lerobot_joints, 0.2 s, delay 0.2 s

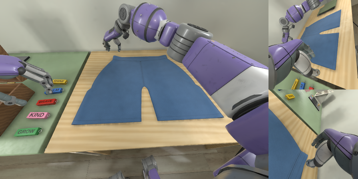R joints 118 22 -74 47 91 -55 -47, 752 -114 84, 28 -10 -95, 47 88 5, 51, tips 15 14 124, 21 80 126, 4 80 125, -12 81 122. L joints 125 72 -70 124 112 -71 -16, 419 173 174, 0 0 -100, -34 94 0, 45, tips 15 -17 124, 21 -77 125, 4 -77 125, -12 -77 122. Torso joints 303. Base. Head -22 52. Camera 188 -28 377, 57 -23 -79, -37 -93 0
{"right_j1.pos": 118.4, "right_j2.pos": 21.9, "right_j3.pos": -74.3, "right_j4.pos": 47.3, "right_j5.pos": 90.9, "right_j6.pos": -55.3, "right_j7.pos": -47.1, "right_grip.pos": 54, "right_thumb_x.pos": 15.0, "right_thumb_y.pos": 13.7, "right_thumb_z.pos": 124.3, "right_index_x.pos": 20.9, "right_index_y.pos": 79.8, "right_index_z.pos": 125.6, "right_middle_x.pos": 4.1, "right_middle_y.pos": 80.5, "right_middle_z.pos": 125.4, "right_ring_x.pos": -12.4, "right_ring_y.pos": 81.1, "right_ring_z.pos": 121.7, "left_j1.pos": 124.9, "left_j2.pos": 71.7, "left_j3.pos": -70.1, "left_j4.pos": 123.5, "left_j5.pos": 112.0, "left_j6.pos": -71.0, "left_j7.pos": -16.5, "left_grip.pos": 47, "left_thumb_x.pos": 14.7, "left_thumb_y.pos": -16.9, "left_thumb_z.pos": 124.4, "left_index_x.pos": 20.9, "left_index_y.pos": -76.6, "left_index_z.pos": 125.1, "left_middle_x.pos": 4.2, "left_middle_y.pos": -76.6, "left_middle_z.pos": 125.2, "left_ring_x.pos": -12.4, "left_ring_y.pos": -77.4, "left_ring_z.pos": 121.7, "t1.pos": 302.9, "forward.pos": 0.0, "left.pos": 0.0, "turn_left.pos": 0.0, "pan.pos": -22.0, "tilt.pos": 52.0}

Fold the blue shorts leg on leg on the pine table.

{"right_j1.pos": 117.3, "right_j2.pos": 21.0, "right_j3.pos": -73.8, "right_j4.pos": 45.3, "right_j5.pos": 91.2, "right_j6.pos": -54.9, "right_j7.pos": -48.7, "right_grip.pos": 54, "right_thumb_x.pos": 15.1, "right_thumb_y.pos": 13.5, "right_thumb_z.pos": 124.3, "right_index_x.pos": 20.9, "right_index_y.pos": 79.9, "right_index_z.pos": 125.6, "right_middle_x.pos": 4.1, "right_middle_y.pos": 80.5, "right_middle_z.pos": 125.4, "right_ring_x.pos": -12.4, "right_ring_y.pos": 81.4, "right_ring_z.pos": 121.7, "left_j1.pos": 119.8, "left_j2.pos": 67.2, "left_j3.pos": -70.6, "left_j4.pos": 120.3, "left_j5.pos": 115.3, "left_j6.pos": -72.0, "left_j7.pos": -31.8, "left_grip.pos": 47, "left_thumb_x.pos": 14.7, "left_thumb_y.pos": -16.5, "left_thumb_z.pos": 124.3, "left_index_x.pos": 20.9, "left_index_y.pos": -76.9, "left_index_z.pos": 125.2, "left_middle_x.pos": 4.1, "left_middle_y.pos": -75.6, "left_middle_z.pos": 124.7, "left_ring_x.pos": -12.4, "left_ring_y.pos": -77.7, "left_ring_z.pos": 121.6, "t1.pos": 302.9, "forward.pos": -0.1, "left.pos": -0.1, "turn_left.pos": 0.0, "pan.pos": -22.0, "tilt.pos": 52.0}
